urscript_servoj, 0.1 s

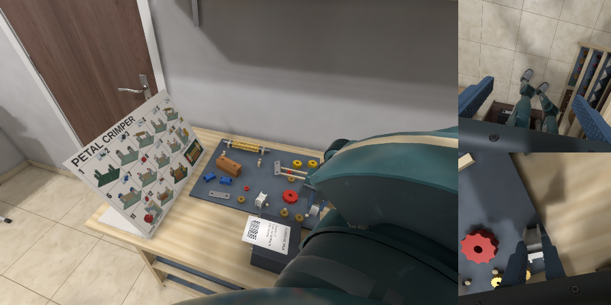R joints 81 112 -120 116 -105 55 80, 190 -510 44, 0 0 -100, -95 -30 0, 21. L joints 102 76 -87 121 -80 101 -105, 360 329 298, 0 0 -100, 49 -87 0, 110. Torso joints 499. Base. Head -42 41. Camera 92 -56 585, 56 -51 -66, -67 -74 0
servoj([1.4220, 1.9612, -2.0947, 2.0187, -1.8317, 0.9539, 1.3901]) # right
rq_move(207) # right
servoj([1.7813, 1.3329, -1.5152, 2.1123, -1.3939, 1.7646, -1.8334]) # left
rq_move(0) # left
set_torso([0.499])
set_base([0.000, 0.000, 0.0000])
set_head([-0.7331, 0.7152])

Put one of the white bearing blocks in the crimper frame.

servoj([1.4173, 1.9902, -2.0466, 2.0401, -1.8131, 0.9956, 1.3624]) # right
rq_move(255) # right
servoj([1.7813, 1.3349, -1.5151, 2.1133, -1.3940, 1.7643, -1.8343]) # left
